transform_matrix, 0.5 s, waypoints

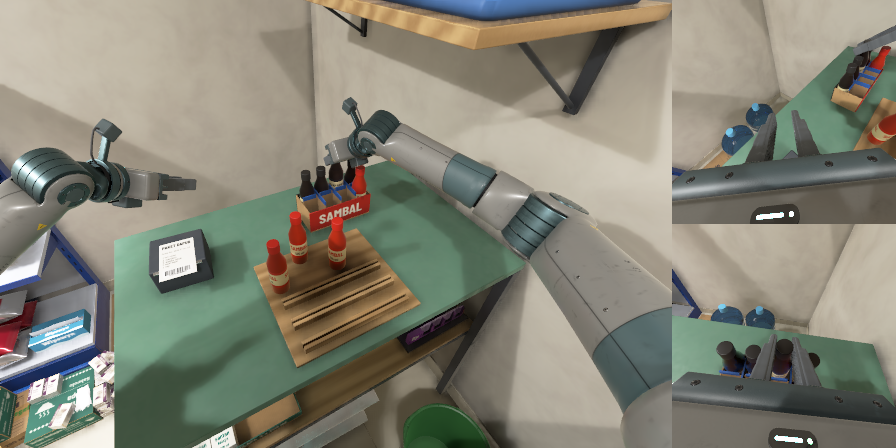R 901 -60 1017, 71 31 -63, 40 -92 0, 25. L 739 288 1066, 77 -29 -57, -34 -94 1, 27. Base. Head -5 42. Camera 141 -5 1462, 74 -6 -67, -8 -100 0
right matrix: 0.576 0.400 0.713 0.901 0.249 -0.916 0.313 -0.060 0.778 -0.003 -0.628 1.017; gripper: 0.025
left matrix: 0.536 -0.344 0.771 0.739 -0.190 -0.939 -0.286 0.288 0.822 0.007 -0.569 1.066; gripper: 0.027
base: 0.000 0.000 0.000
head: -0.080 0.730

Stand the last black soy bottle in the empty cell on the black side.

right matrix: 0.576 0.401 0.712 0.900 0.250 -0.916 0.313 -0.060 0.778 -0.003 -0.628 0.987; gripper: 0.000
left matrix: 0.536 -0.344 0.771 0.738 -0.191 -0.939 -0.286 0.288 0.822 0.006 -0.569 1.066
